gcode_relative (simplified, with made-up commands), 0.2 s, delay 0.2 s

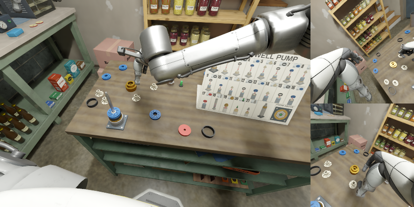R 535 231 152, -11 27 -96, 94 35 -1, 21, tips 15 24 122, 17 75 124, 7 47 80, -11 43 72. L 474 466 413, 0 0 -100, -100 0 0, 104, tips 9 10 133, 25 -112 135, 6 -113 135, -11 -113 131. Base. Camera 129 26 511, 62 18 -76, 28 -96 0

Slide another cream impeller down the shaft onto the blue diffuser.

T1 G91 G1 X36.6 Y-12.7 Z-25.1 A-0.1 B0.4 C1.9 S19.1
T1 M100 (middle) 0.0 0.0 1.3
T1 M100 (ring) 0.0 0.0 1.0
